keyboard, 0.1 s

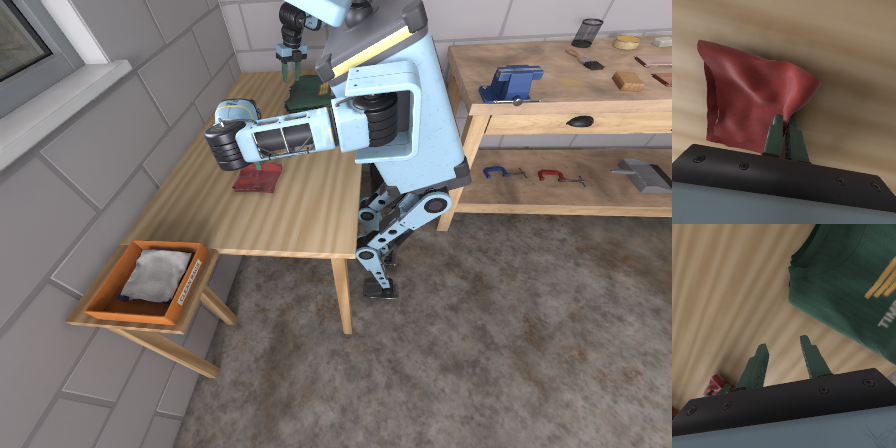R -221 486 1173, -23 97 3, 77 16 62, 44. L -339 652 836, -4 100 -8, 12 8 99, 6. Base. Camera 1481, -6 77 63, 100 8 0

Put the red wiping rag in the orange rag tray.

L> a1 r13 s4 i1 x5
